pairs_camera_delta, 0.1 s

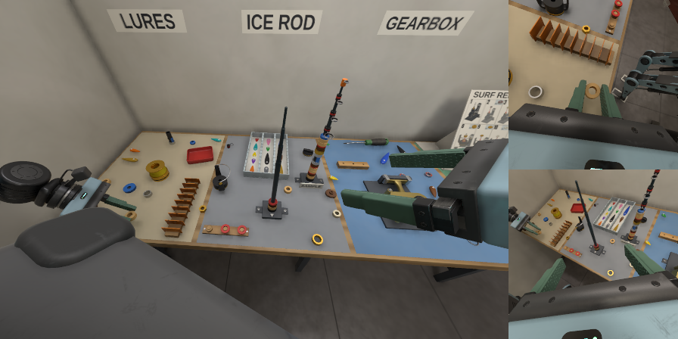R 169 11 231, -44 -2 90, 82 -41 40, 110. L -360 127 486, 68 47 56, 6 72 -69, 27. Base. Head 26 46. Camera 506, 0 -70 -72

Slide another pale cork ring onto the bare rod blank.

R: position x=+0 y=+0 z=+0 | L: position x=+31 y=-32 z=-30 rotation rx=-0.5 ry=+1.4 rz=+0.7 grip=-4 | base forward=+0 left=+0 turn_left=+0.0
